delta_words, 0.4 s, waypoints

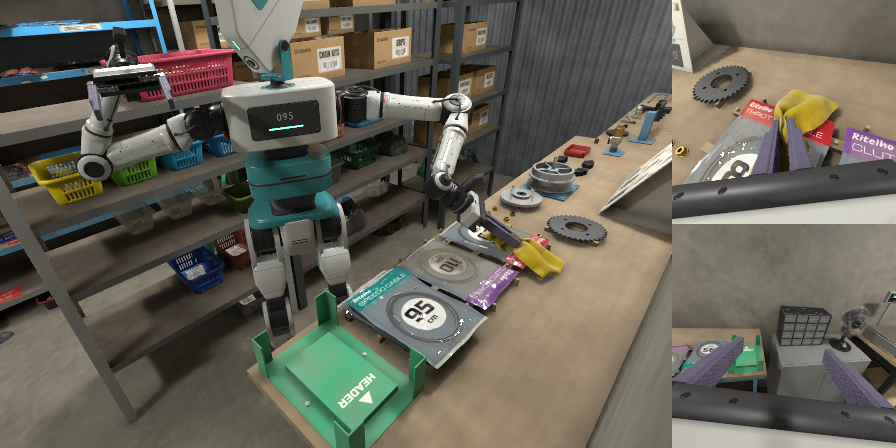R -433 139 781, 44 29 -85, -89 0 -46, 128. L 449 562 828, 78 58 -23, -28 0 -96, 11. Base. Camera 610, -3 50 87, 100 7 0

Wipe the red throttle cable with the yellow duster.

R right 2 near 1 tipaway 0 L right 14 down 8 away 41 tipleft 2 close 6 B500500500
